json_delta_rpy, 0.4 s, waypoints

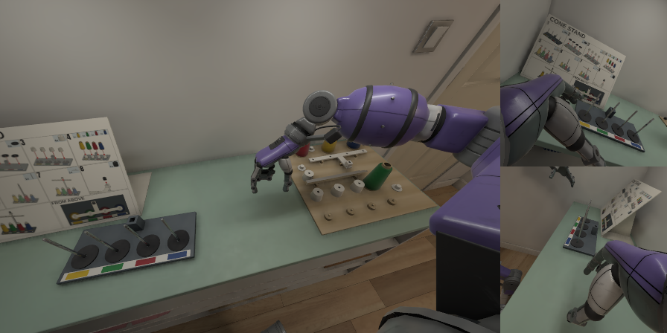R 372 -214 134, -29 14 -95, 42 91 1, 44, tips 15 6 124, 15 87 126, 7 43 74, -10 40 66. L 336 395 176, 6 -86 -50, -100 -7 0, 96, tips 15 12 123, 21 -106 124, 4 -106 125, -13 -107 122. Base. Head -29 46. Camera 164 -39 490, 61 -34 -72, -48 -87 0

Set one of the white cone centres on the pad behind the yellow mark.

{"right": {"position": {"x": -25.2, "y": -143.6, "z": -38.8}, "rotation": {"roll": -0.4, "pitch": 0.3, "yaw": -0.5}, "thumb": {"thumb_x": 0.0, "thumb_y": 0.1, "thumb_z": 0.0}, "index": {"index_x": 0.0, "index_y": 0.1, "index_z": 0.0}, "middle": {"middle_x": 0.0, "middle_y": 0.0, "middle_z": 0.1}, "ring": {"ring_x": 0.0, "ring_y": 0.0, "ring_z": -0.4}}, "left": {"position": {"x": 0.0, "y": 0.2, "z": 0.0}}, "base": {"forward": -0.2, "left": -0.1, "turn_left": 0.0}, "head": {"pan": 0.1, "tilt": 0.0}}
